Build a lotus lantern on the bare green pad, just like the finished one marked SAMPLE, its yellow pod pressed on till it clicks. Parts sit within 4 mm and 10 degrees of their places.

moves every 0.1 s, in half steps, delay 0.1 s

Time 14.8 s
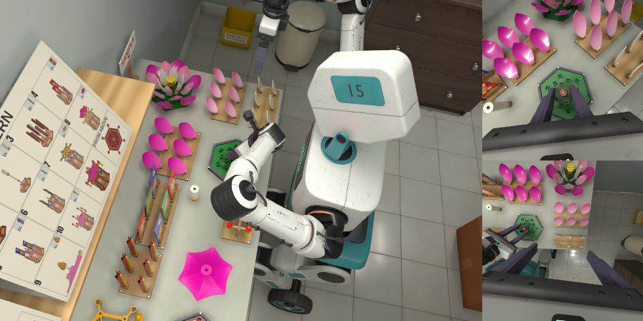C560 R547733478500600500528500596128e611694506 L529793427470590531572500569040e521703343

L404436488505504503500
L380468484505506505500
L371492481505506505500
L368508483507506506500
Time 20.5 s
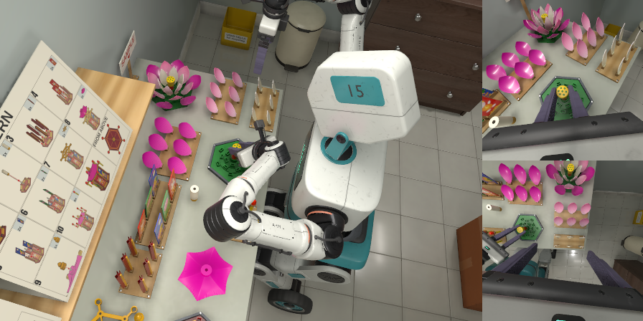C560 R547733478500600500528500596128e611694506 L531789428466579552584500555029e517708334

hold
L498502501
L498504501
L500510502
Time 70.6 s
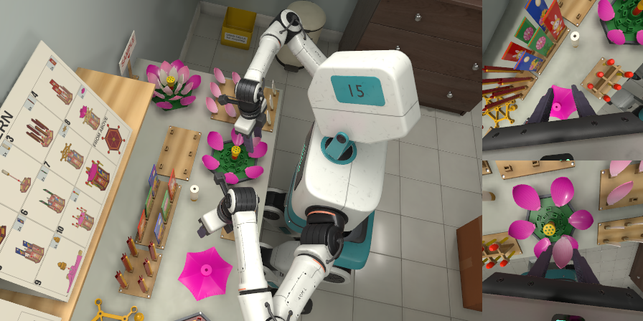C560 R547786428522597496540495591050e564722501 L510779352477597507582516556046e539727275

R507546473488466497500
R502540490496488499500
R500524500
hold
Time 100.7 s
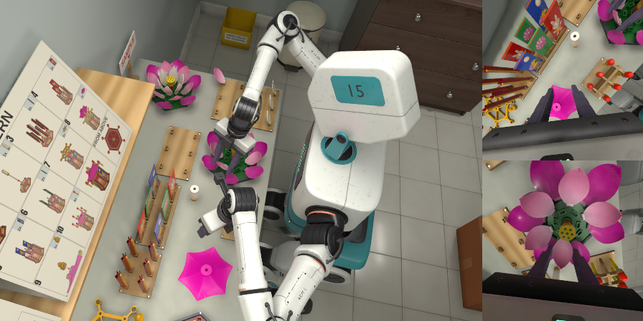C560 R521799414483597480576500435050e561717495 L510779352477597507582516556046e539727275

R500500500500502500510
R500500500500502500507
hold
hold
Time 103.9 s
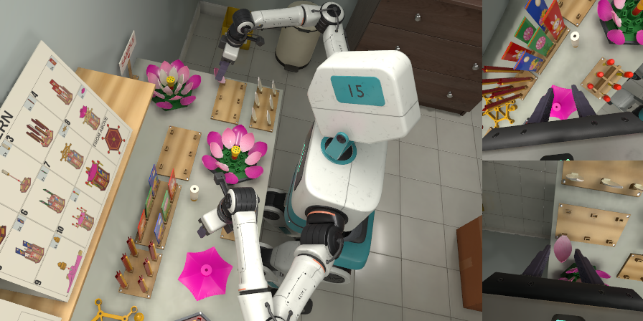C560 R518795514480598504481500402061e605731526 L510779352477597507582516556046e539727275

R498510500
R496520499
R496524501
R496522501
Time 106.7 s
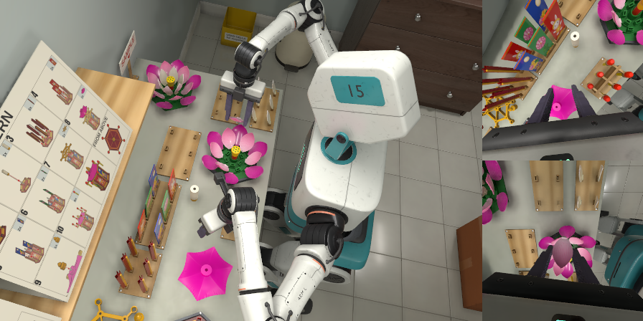C560 R531773441500599485596496472050e581714510 L510779352477597507582516556046e539727275

R523486380487432503500e439496447
R521502386486436505500e439504447
R518532412489450503500
R512562443491468502500
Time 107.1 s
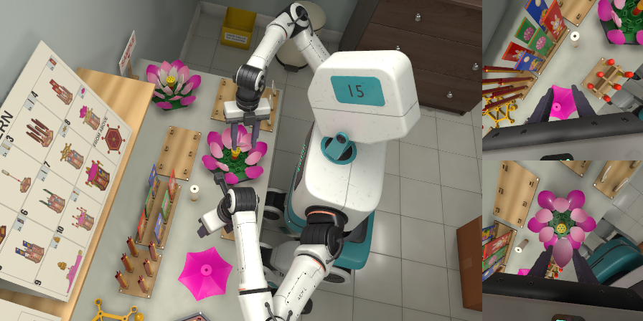C560 R536772416507597478597498523050e567713499 L510779352477597507582516556046e539727275

R505588472493484502500
R500596492
R500576500
R500548502e496514501
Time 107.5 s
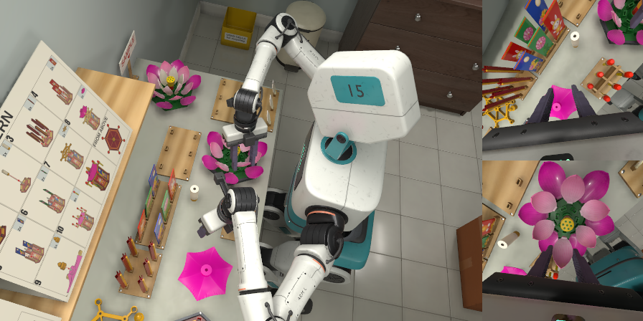C560 R537791410509597475594500533050e560721496 L510779352477597507582516556046e539727275

R500522502
hold
R500500500
R500500500
hold
R500502500
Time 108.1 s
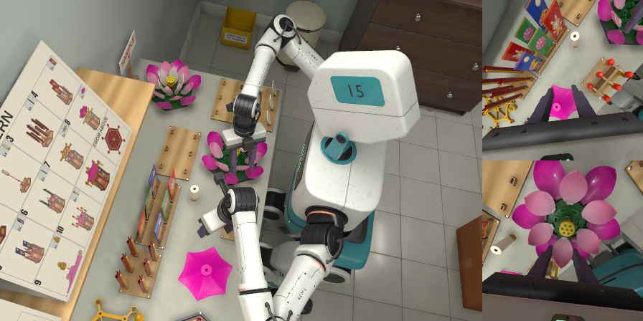C560 R537795410508597475594501533050e559723497 L510779352477597507582516556046e539727275

R500504500500500498500
R500508500
R500512500
R500514500
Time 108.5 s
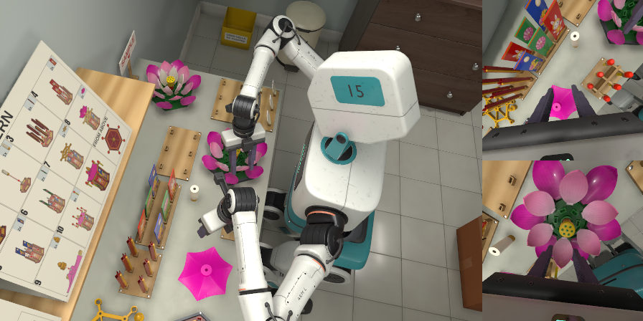C560 R537796410509597476594500533050e559724496 L510779352477597507582516556046e539727275

R500514500
R500510500
hold
hold
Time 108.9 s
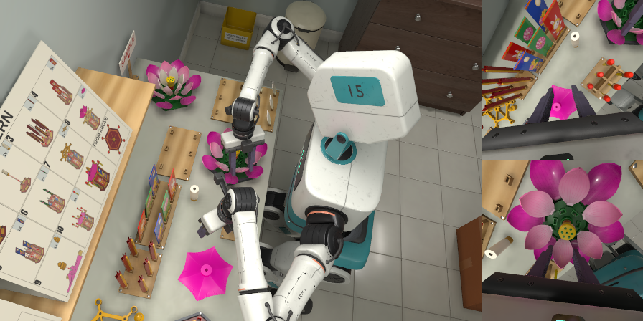C560 R537799410509597476594500533050e558725496 L510779352477597507582516556046e539727275

hold
R500500500500500500510
R500500500500500500507
hold
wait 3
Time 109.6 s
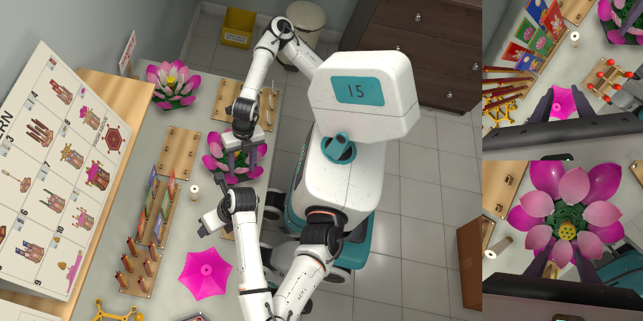C560 R537799410509597476594500533057e558725496 L510779352477597507582516556046e539727275

R500488500
R500466500
R500440502502500500463
R500416506
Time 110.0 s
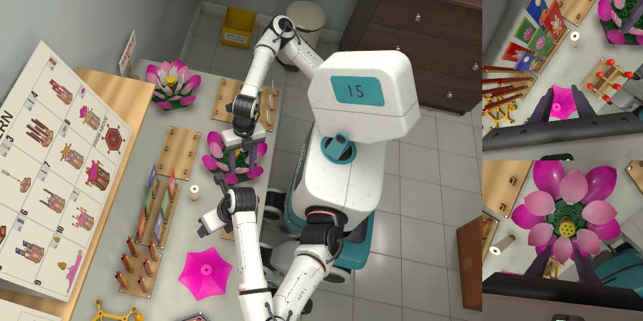C560 R537794411509597476594500533048e559724496 L510779352477597507582516556046e539727275

R505416530502506499500
R511438569505512495500e548474537
R515466601510518492500e559488552
R517490618513522491500e565504560
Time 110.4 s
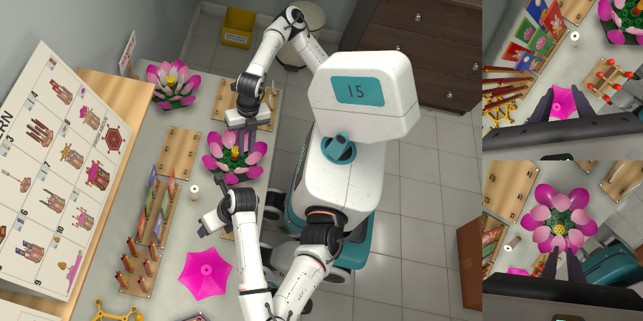C560 R538778421509597478596497527020e566717500 L510779352477597507582516556046e539727275

R519504627513522491500e569516561
R519508629513522491500e570520557
R519510629515524491500e570522551
R519512629517524492500e568522542
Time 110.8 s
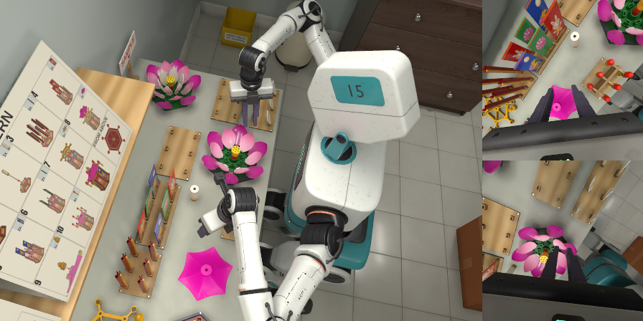C560 R542778448512598484599490509020e581720514 L510778352477597507582516556046e539727275

R519510629516522494500e567522536
R518510631516522494500
R518514622514522493500
R518520608514520493500
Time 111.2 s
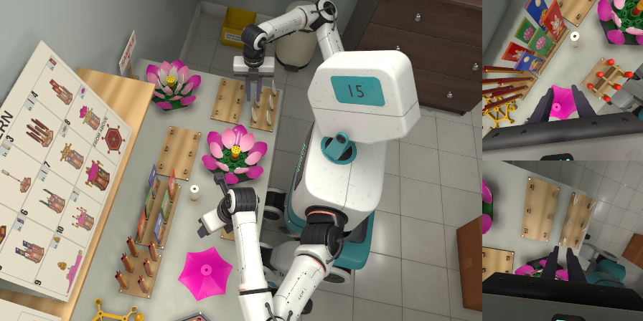C560 R547780476514599492598485491020e596726522 L510779352477597507582516556046e539727275

R515528578511514497500
R511534538507506498500
R507530512504502499500
hold
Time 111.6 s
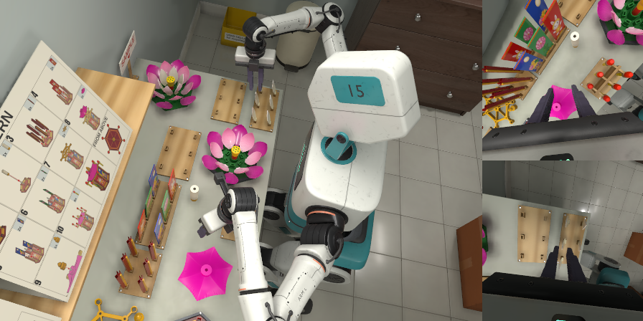C560 R550786489516599496597483482020e605731526 L510779352477597507582516556046e539727275

R500504500
hold
hold
R502512500
R502522499
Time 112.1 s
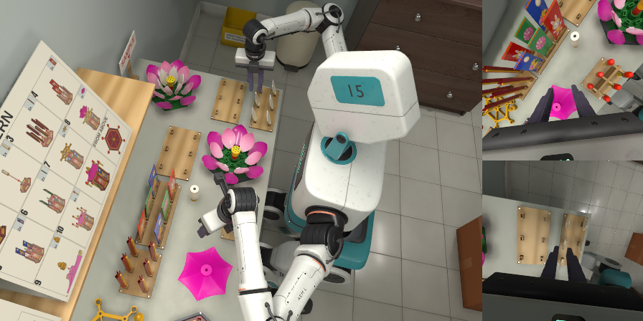C560 R550787489516599497597484481020e605732526 L510779352477597507582516556046e539727275

R504528499
R504528499
R502522499e506500501
R502514500500500500480
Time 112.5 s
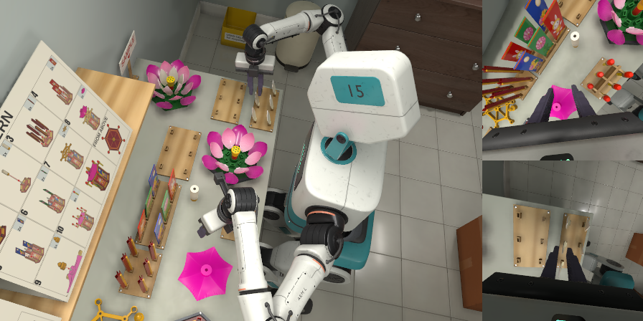C560 R551793489516599497597484481020e606734526 L510779352477597507582516556046e539727275

hold
hold
hold
hold
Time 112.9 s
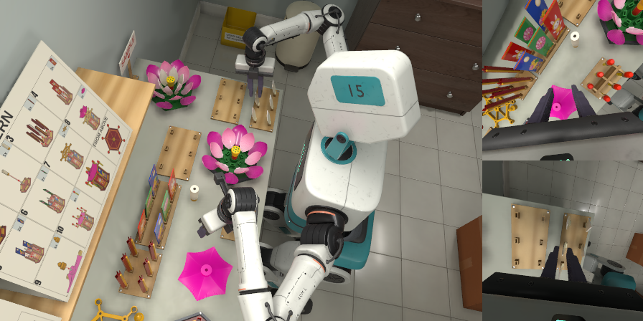C560 R551795489516599497597484481020e606734527 L510779352477597507582516556046e539727275

hold
R500498500
R498484500
R499464498500502500500
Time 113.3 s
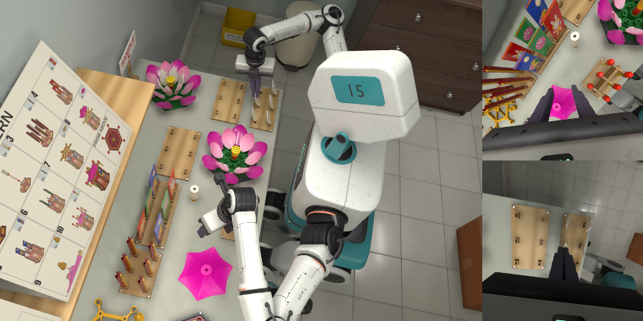C560 R551794489516599497597484481002e606734527 L510779352477597507582516556046e539727275

R496436491502512500500
R493418480504526501500
R490420460507550504500
R490434442509572504500e478450480
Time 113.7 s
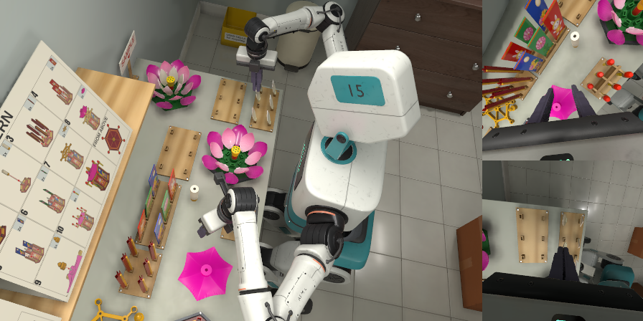C560 R550782487515599497595485471002e604729525 L510779352477597507582516556046e539727275

R490454433509582504500e481450479
R491470432509588506500e481456479
R491484430507590506500e483460479
R489490429504590507500e484460475
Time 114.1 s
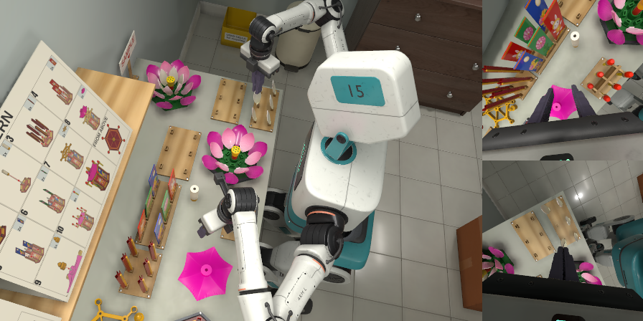C560 R548771473509600497562492422002e599719521 L510779352477597507582516556046e539727275

R489492429502590507500e484458473
R491492430500590506500e485456469
R491492430499590506500e486454465
R491492430499590506500e487452462
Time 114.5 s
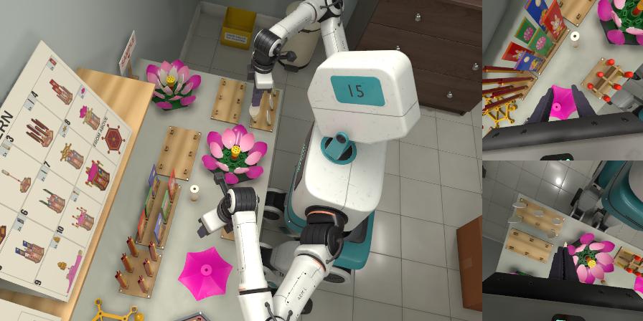C560 R545769458502600497499497400002e595709514 L510779352477597507582516556046e539727275

R491496430496590507500e488450458
R491504432496590507500e490450452
R491520432492590506500e489452448
R490538433492586506500
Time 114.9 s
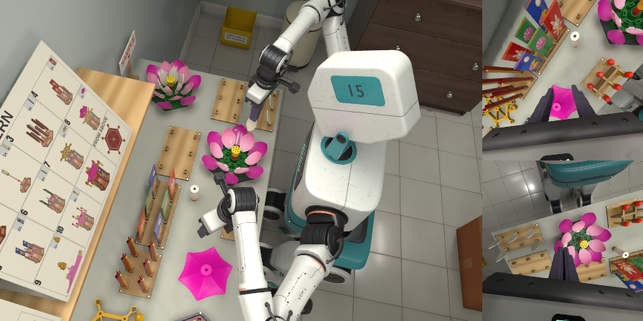C560 R544768442494600497436494423002e592698504 L510779352477597507582516556046e539727275

R493560449493566504500
R494574466493544502500
R498566483496524501500
R501546494
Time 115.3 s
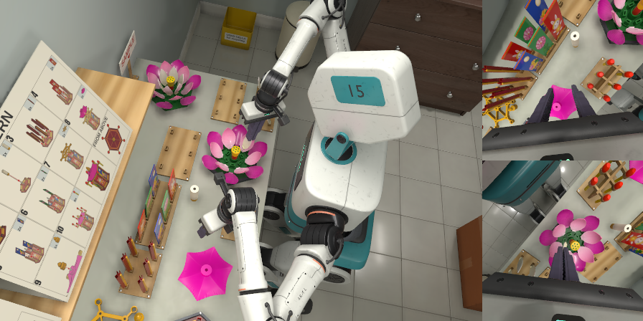C560 R542780431490599496407489464002e587691494 L510779352477597507582516556046e539727275

R500524500
hold
hold
hold
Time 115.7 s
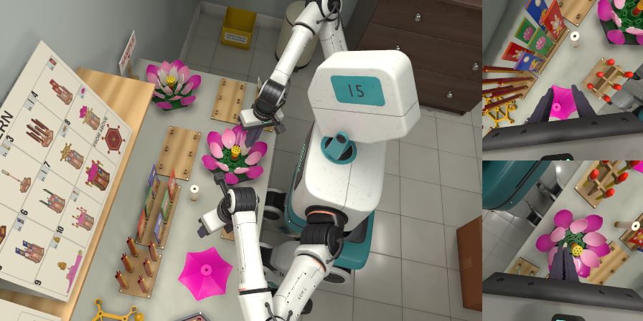C560 R542787430489599496406489467002e584692493 L510779352477597507582516556046e539727275

R502500500
R502504500
R500508500
R500512500
R500514500
